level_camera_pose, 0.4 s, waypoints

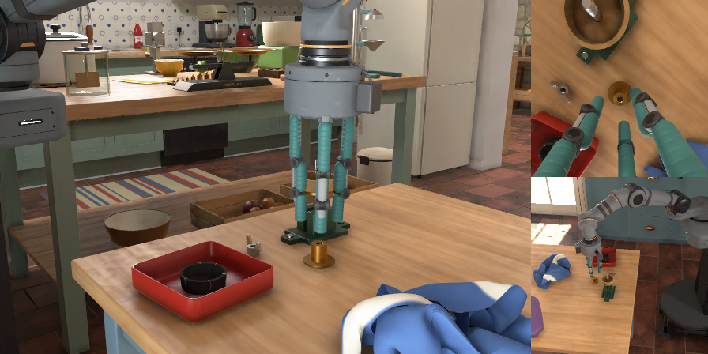R 73 246 727, -1 100 1, 88 0 47, 42. Base. Camera 314, 0 26 97, 100 0 0
R518561432499600501588500547042 B500500500

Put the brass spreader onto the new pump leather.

R518564432500600500589500546042
